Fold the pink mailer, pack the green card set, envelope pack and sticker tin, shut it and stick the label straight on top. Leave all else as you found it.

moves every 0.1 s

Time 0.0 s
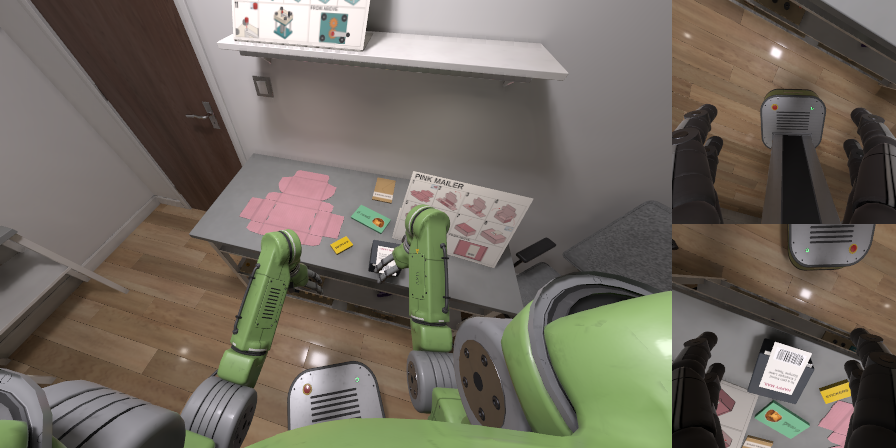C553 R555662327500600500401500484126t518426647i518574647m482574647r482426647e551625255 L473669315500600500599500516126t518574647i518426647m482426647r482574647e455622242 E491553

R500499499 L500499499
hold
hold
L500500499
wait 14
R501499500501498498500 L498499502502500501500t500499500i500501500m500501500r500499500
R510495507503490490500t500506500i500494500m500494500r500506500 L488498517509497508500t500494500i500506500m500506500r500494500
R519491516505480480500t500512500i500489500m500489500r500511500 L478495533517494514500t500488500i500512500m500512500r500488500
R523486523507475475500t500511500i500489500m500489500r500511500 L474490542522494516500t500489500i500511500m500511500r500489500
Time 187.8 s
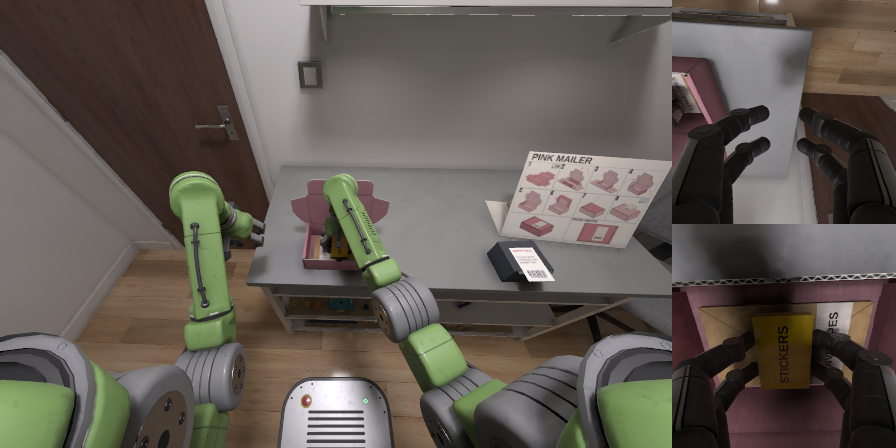C550 R507656358500600500400500503052t518466646i518534646m482534646r482466646e536604287 L442625344500594534400500500029t518522646i518478646m482478646r482522646e452610260 E500550

Rt500499500i500502500m500502500r500499500
R501500499t500498500i500502500m500502500r500498500
Rt500495500i500506500m500506500r500494500
Rt500495500i500507500m500507500r500493500
Ri500507500r500493500
Rm500505500r500495500
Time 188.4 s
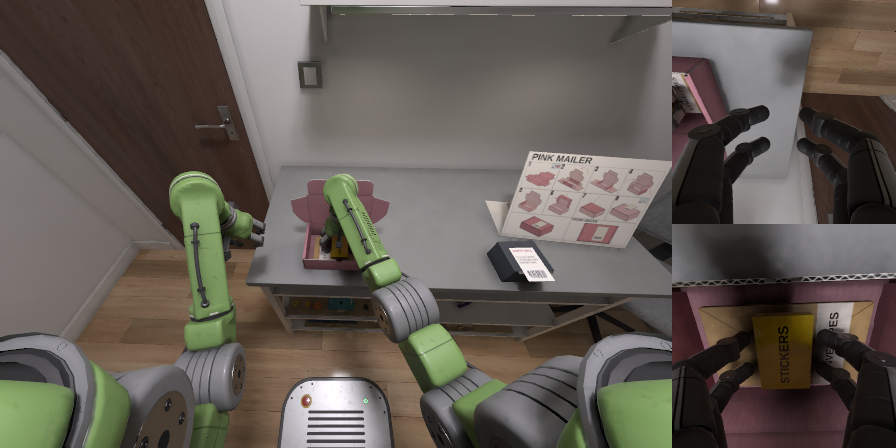C550 R507656358500600500400500503065t518460646i518541646m482541646r482459646e536604287 L442625344500594534400500500029t518522646i518478646m482478646r482522646e452610260 E500550

R500497499i500503500
R501482498
R503465496i500499500m500499500r500501500
R509455492i500498500m500498500r500502500
R515456487m500497500
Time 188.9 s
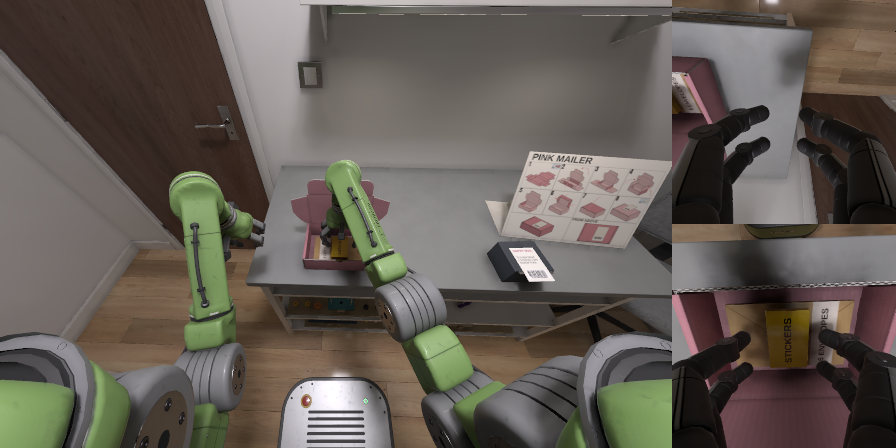C550 R509642356500600501400500503066t518460646i518542646m482542646r482458646e537598286 L442625344500594534400500500029t518522646i518478646m482478646r482522646e453610260 E500550

R516466487
R512478490
R506490495
R502497498
hold
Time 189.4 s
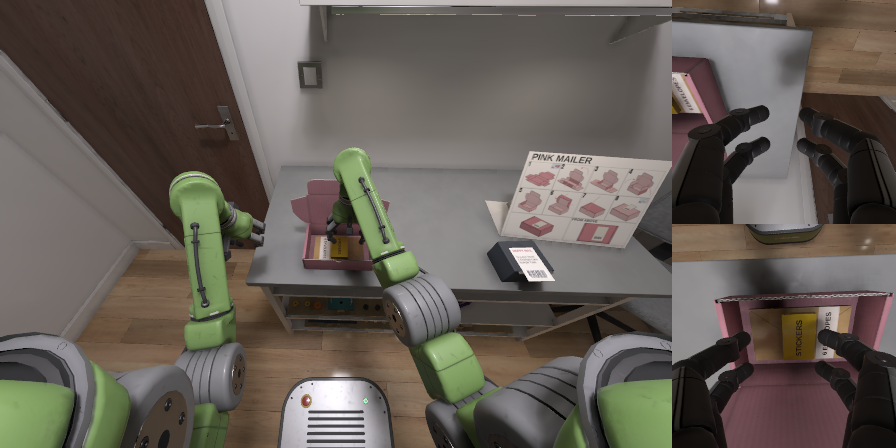C550 R513634353500600500400500503065t518460646i518541646m482541646r482459646e539592283 L442625344500594534400500500029t518522646i518478646m482478646r482522646e452610260 E500550

hold
R501499498
R501494498e499497502 L501494498e500495500
R501486499e499489502 L501486499e500487501
R500478500e499481502 L501478499e500480501
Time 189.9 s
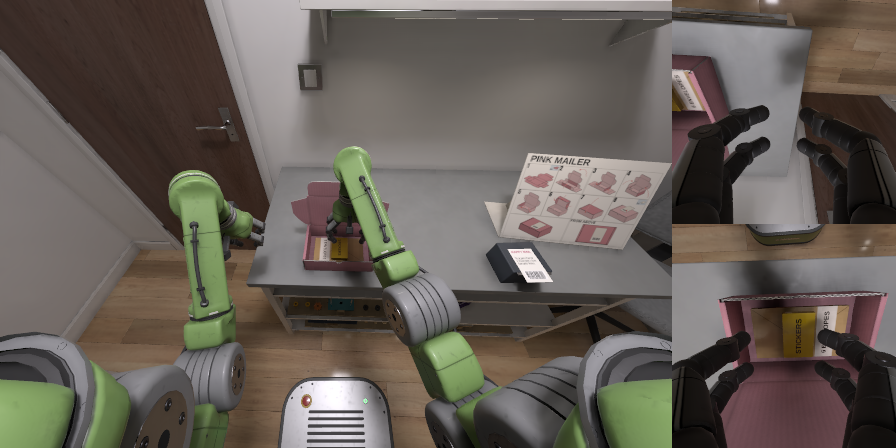C550 R513633353500600500400500503065t518460646i518541646m482541646r482459646e539593283 L442625344500594534400500500029t518522646i518478646m482478646r482522646e452610260 E500550

R500476499e499477502 L500476499e500478501
R500479499e499479501 L500479499e500479500
R501486499e500485501 L500486499e500485500
hold
hold
